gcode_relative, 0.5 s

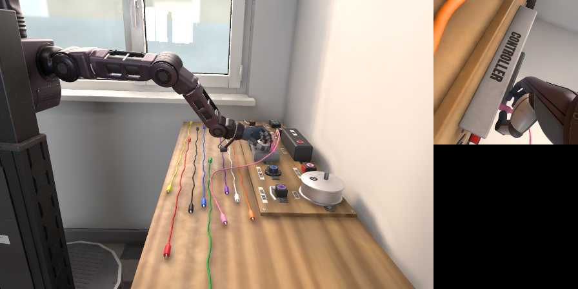R 160 -822 58, -45 -82 -36, 85 -51 9, 12, tips 14 23 90, 14 57 91, 5 37 58, -8 34 50, -18 34 46. Base. Camera -790 -745 420, 93 11 -36, 14 -99 3

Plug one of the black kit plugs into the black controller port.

G91 G1 X54.9 Y82.1 Z13.6 A11.7 B-14.1 C-8.1 S11.2
M100 (thumb) 0.9 0.1 1.1
M100 (middle) 0.0 -0.2 3.3
M100 (ring) 0.1 0.3 0.7
M100 (little) 0.0 -1.1 0.7
